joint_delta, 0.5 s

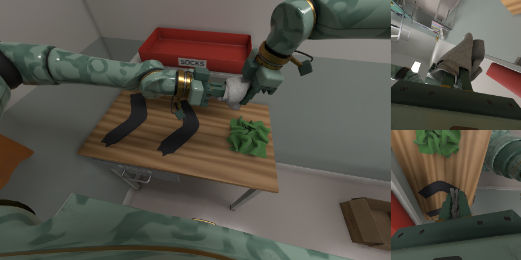R joints 117 25 -112 96 -87 76 116, 472 -59 1129, 2 22 -98, -96 -26 -8, 13. L joints 95 43 -106 116 -112 -1 -154, 454 -19 1163, 27 -94 -22, 94 31 -17, 9. Torso joints 407. Base. Head 11 54. Camera 115 15 1434, 57 12 -81, 20 -98 0

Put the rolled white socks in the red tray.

R500505498498500501493496 L510505489505502492504501 B500500500
